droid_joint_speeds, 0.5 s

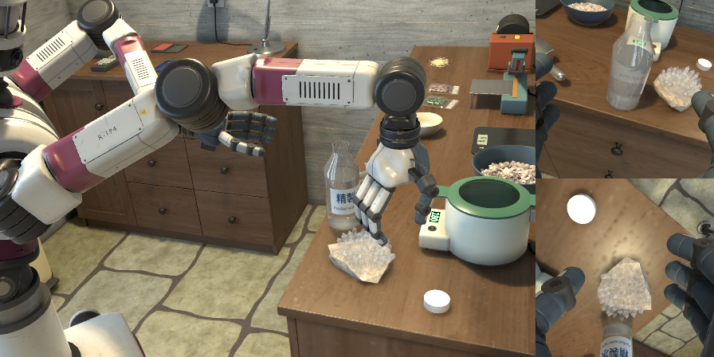R joints 134 14 -54 41 -141 88 -36, 648 -559 184, -1 0 -100, -99 15 1, 65, tips 0 -42 145, 23 41 147, 0 41 147, -23 41 147. L joints 133 8 62 113 15 50 32, 614 -158 197, 74 -62 -27, -62 -78 9, 110, tips 0 65 145, 23 -63 146, 0 -63 146, -23 -63 146. Torso joints 136. Camera 133 -1169 719, 38 79 -48, 87 -48 -10

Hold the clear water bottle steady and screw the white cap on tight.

[-0.04, 0.04, 0.01, -0.10, 0.01, 0.02, -0.02, 0.48, 0.000, 0.000, 0.000, 0.000, 0.000, 0.000, 0.000, 0.000, 0.000, 0.000, 0.000, 0.000, -0.04, -0.01, 0.00, -0.03, -0.07, 0.01, 0.01, 0.13, 0.000, 0.000, 0.000, 0.000, 0.000, 0.000, 0.000, 0.000, 0.000, 0.000, 0.000, 0.000, 0.000]
